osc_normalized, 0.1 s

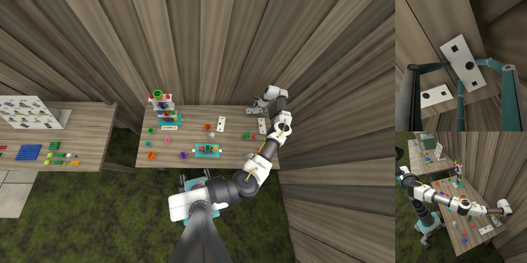R 577 -668 13, 0 0 -100, 37 -93 0, 66, tips 0 -36 198, 39 24 199, -32 15 198. Base. Camera 114 -24 1080, 35 -8 -93, -23 -97 -1

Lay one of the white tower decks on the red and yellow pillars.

[0.003, 0.002, 0.055, 0.000, 0.000, 0.000, 0.42, 0.000, -0.006, 0.003, 0.000, 0.000, 0.000, 0.000, 0.000, 0.000, 0.000, 0.000, 0.000]
